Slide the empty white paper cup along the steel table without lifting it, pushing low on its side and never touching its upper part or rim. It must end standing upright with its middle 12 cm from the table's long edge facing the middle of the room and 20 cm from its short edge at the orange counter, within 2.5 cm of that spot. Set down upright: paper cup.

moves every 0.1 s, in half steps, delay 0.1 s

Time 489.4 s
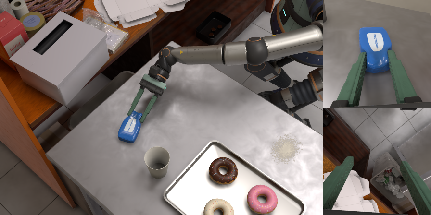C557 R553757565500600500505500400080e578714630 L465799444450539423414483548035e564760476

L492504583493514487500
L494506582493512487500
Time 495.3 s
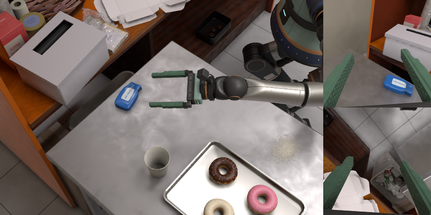C557 R553757565500600500505500400080e578714630 L485755428403524508503478597080e613756427

L550558397500468469500e518508493
L550548406500470475500
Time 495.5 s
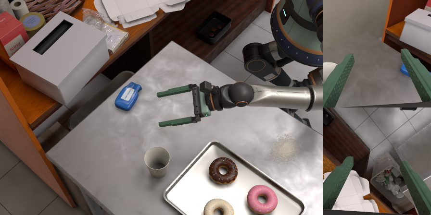C557 R553757565500600500505500400080e578714630 L489760419406534500493478597080e615756427

L547540420500472477500
L542530434500476483500
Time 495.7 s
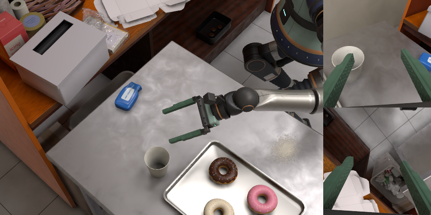C557 R553757565500600500505500400080e578714630 L496767407411544488477480595080e618757426

L530520454500482489500
L519512470500490492500
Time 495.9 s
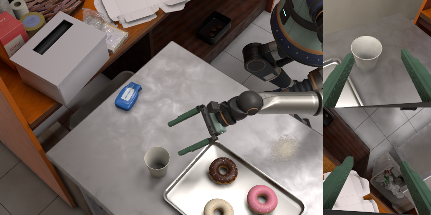C557 R553757565500600500505500400080e578714630 L500770400415549480467481593080e619758426

L509504489499496496500
L501500499
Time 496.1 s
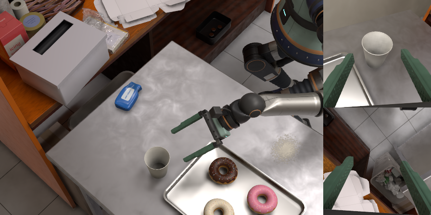C557 R553757565500600500505500400080e578714630 L502771398417552478464482592080e619758426

hold
hold
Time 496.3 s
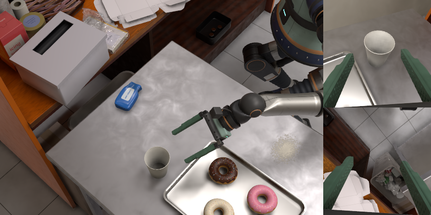C557 R553757565500600500505500400080e578714630 L502771398417552477464482592080e619758426

hold
hold
L484524498500504500500
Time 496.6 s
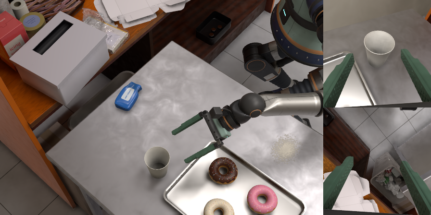C557 R553757565500600500505500400080e578714630 L502771398417551477464482592080e619758426

L466550497500508500500
L452570494500512500500
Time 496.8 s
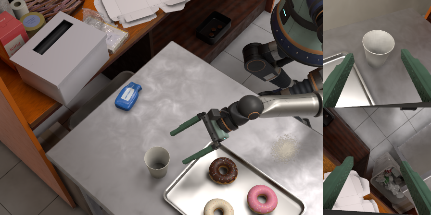C557 R553757565500600500505500400080e578714630 L498776397417552480467482593080e616758426

L442576495501514501500
L438570494500510500500
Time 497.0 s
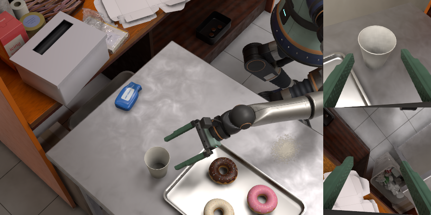C557 R553757565500600500505500400080e578714630 L492784397416551485472482594080e610759428

L439560492500506500500
L449546494
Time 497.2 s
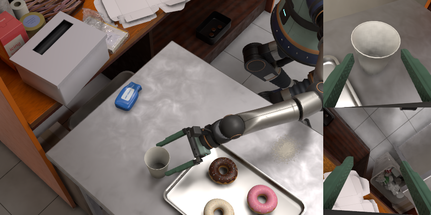C557 R553757565500600500505500400080e578714630 L485790396415552487474482595080e602762431

L458536494
L470522495
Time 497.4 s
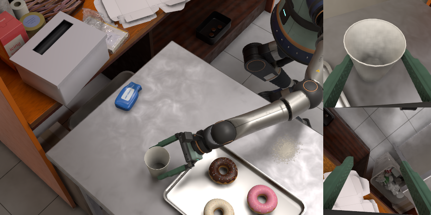C557 R553757565500600500505500400080e578714630 L480795395415551487474482595080e595764435

L480514500500500500500
L489506506500502500500
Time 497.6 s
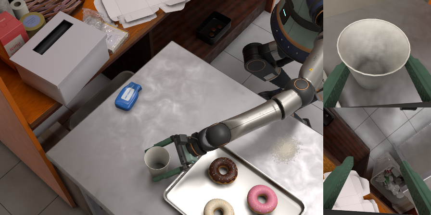C557 R553757565500600500505500400080e578714630 L478796395415551487474482595080e593765437

L494502514500506500500
L498500524500512500500
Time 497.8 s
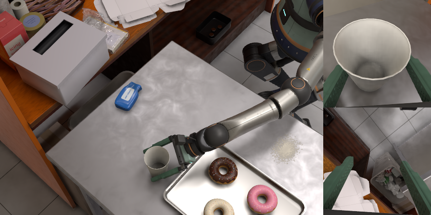C557 R553757565500600500505500400080e578714630 L477796396415551488476482595080e591766438

L500500534500518500500
L501500544500524500500
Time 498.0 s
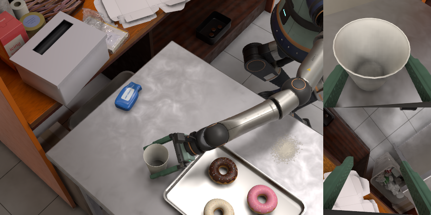C557 R553757565500600500505500400080e578714630 L477796400414551494483482597080e591766438

L502498551500528500500
L508500557500532500500
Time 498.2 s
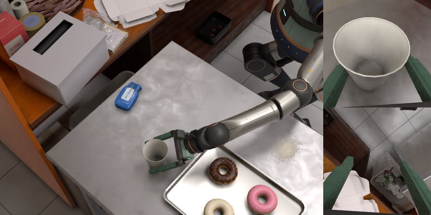C557 R553757565500600500505500400080e578714630 L477796405414551503493482598080e592767437

L511500562500536500500
L516500562500536500500
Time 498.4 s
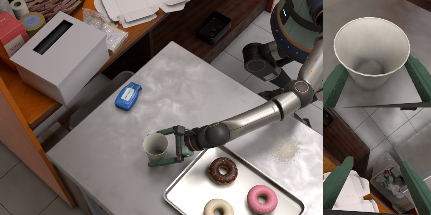C557 R553757565500600500505500400080e578714630 L479796412415551514505482598080e593768437

L519500562501536499500
L525500560503536500500
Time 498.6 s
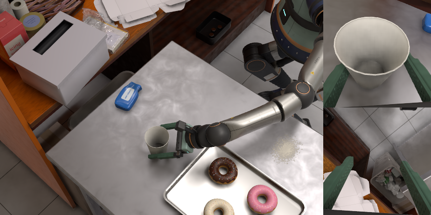C557 R553757565500600500505500400080e578714630 L481796419418552525518482597080e593768436

L528500560501536501500
L532498558500532500500
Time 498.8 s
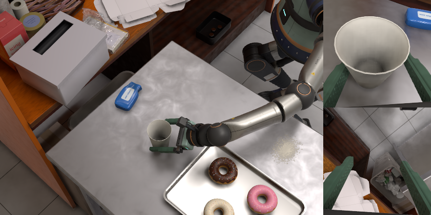C557 R553757565500600500505500400080e578714630 L484796425422551536531482593080e594769435

L532498558500526500500
L532500555500518500500
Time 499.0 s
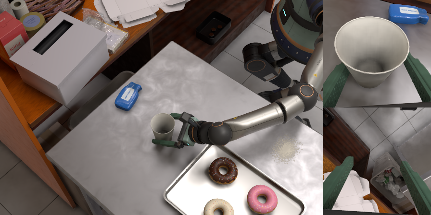C557 R553757565500600500505500400080e578714630 L487796431426551543540482590080e597769434

L532500555500510500500
L532498555
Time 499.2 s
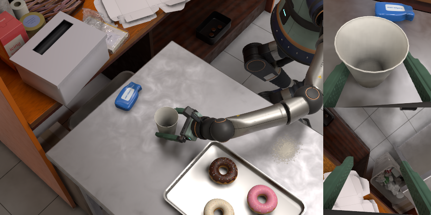C557 R553757565500600500505500400080e578714630 L490796436427551546544483588080e600769432

L531498554
L529500555
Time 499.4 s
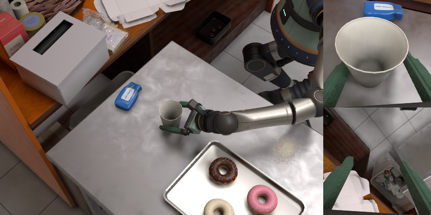C557 R553757565500600500505500400080e578714630 L494796444428551546544483588080e608769429

L529500555
L531500554
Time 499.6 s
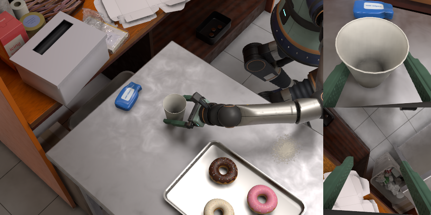C557 R553757565500600500505500400080e578714630 L497796450428551546544483588080e612769427

L531498554
L528498554
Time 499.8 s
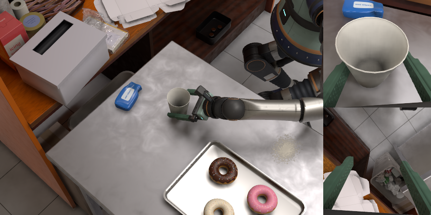C557 R553757565500600500505500400080e578714630 L500796454428551546544482588080e614768427

L529500555
L529500555
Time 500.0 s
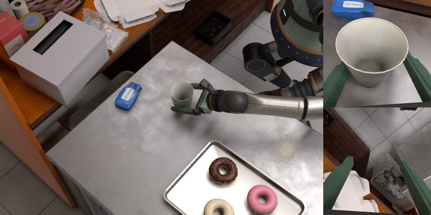C557 R553757565500600500505500400080e578714630 L504796462428551546544482588080e618768425

L531500554
L528500548
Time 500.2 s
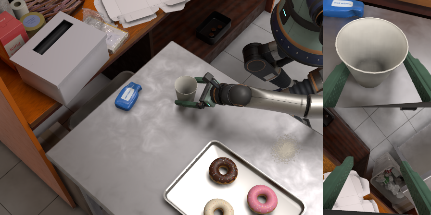C557 R553757565500600500505500400080e578714630 L507796467428551547544482588080e621767425

L524498544
L519498537
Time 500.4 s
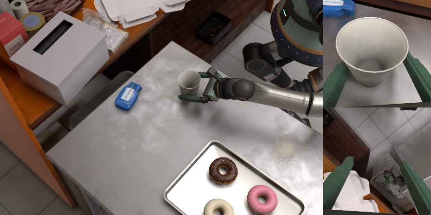C557 R553757565500600500505500400080e578714630 L510796472428551547544482588080e622767425

L514500528
L510500518
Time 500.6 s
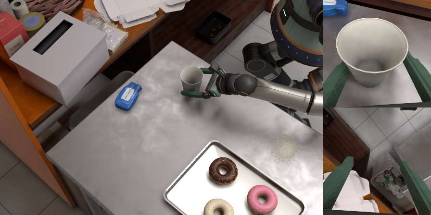C557 R553757565500600500505500400080e578714630 L512796475428551547544482588080e623767425

L506500511
L503500506
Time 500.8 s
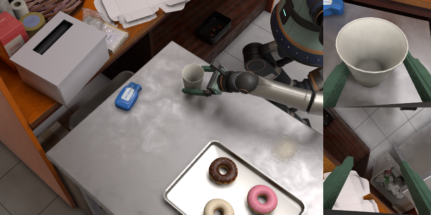C557 R553757565500600500505500400080e578714630 L513796477428551547544482588080e623767425

hold
hold
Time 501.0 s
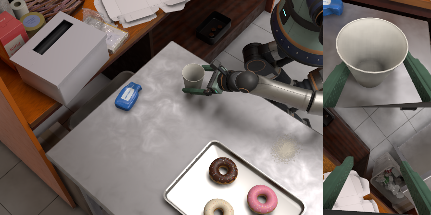C557 R553757565500600500505500400080e578714630 L513796477428551547544482588080e623767425

hold
L500498494
L500496489
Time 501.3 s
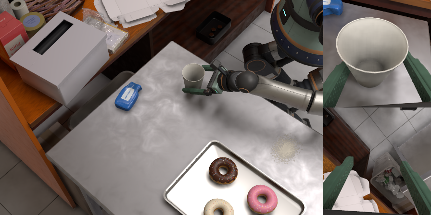C557 R553757565500600500505500400080e578714630 L513796477428551547544482588080e623767425

L511490483
L527480479
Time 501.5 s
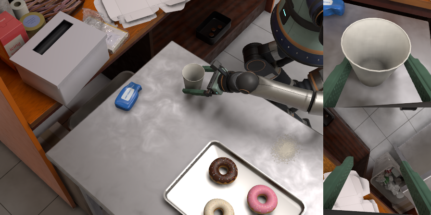C557 R553757565500600500505500400080e578714630 L514795475428551547544482588080e625767424

L544462471
L557450461
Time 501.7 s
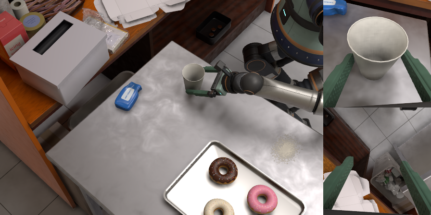C557 R553757565500600500505500400080e578714630 L518791472428551547544482588080e630766424

L563444458
L564440460e564500502
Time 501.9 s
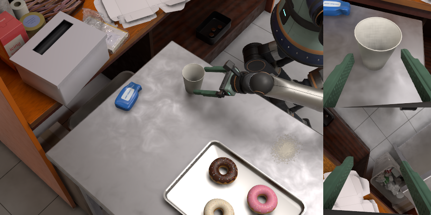C557 R553757565500600500505500400080e578714630 L525785467428551547544482588080e637765424

L560440464e554506503
L553442465e542506503
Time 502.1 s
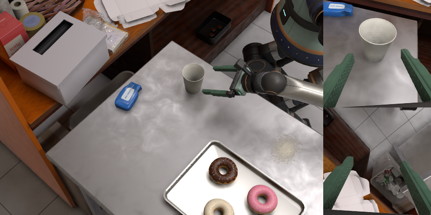C557 R553757565500600500505500400080e578714630 L530781464428551547544482588080e641765424

L538454474e527504502
L527466482e517502500
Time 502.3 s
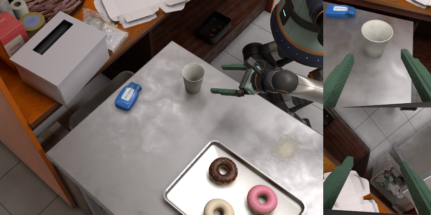C557 R553757565500600500505500400080e578714629 L536773460428551547544482588080e647766425

L514482492e508502500
Le501500499
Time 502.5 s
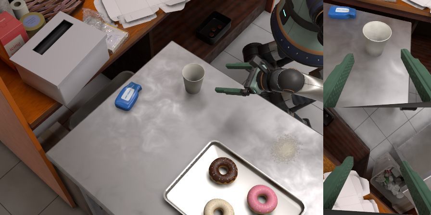C557 R553757565500600500505500400080e578714629 L538771459428551547544482588080e647766425

hold
hold
hold
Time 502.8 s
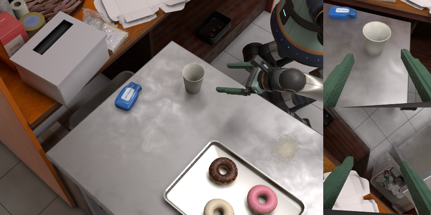C557 R553757565500600500505500400080e578714630 L538771459428551547544482588080e648766425

hold
hold
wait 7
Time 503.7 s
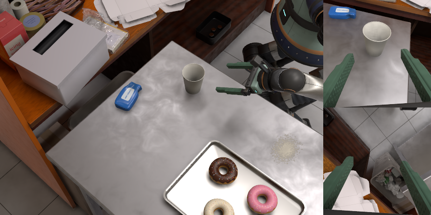C557 R553757565500600500505500400080e578714630 L538771459428551547544482588080e648766425

hold
hold
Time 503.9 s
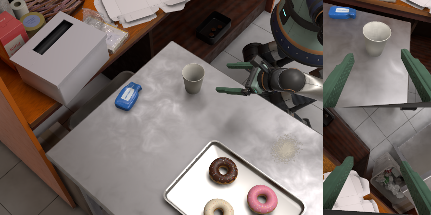C557 R553757565500600500505500400080e578714630 L538771459428551547544482588080e648766425

done
